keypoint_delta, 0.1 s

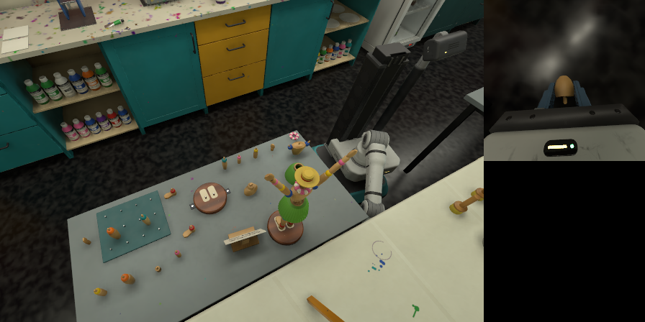R 655 1629 370, 16 86 48, 95 0 -30, 35. Base. Camera 1662, 1 82 57, 100 -1 0

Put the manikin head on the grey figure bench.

R498472507539498489473498509 B500500500
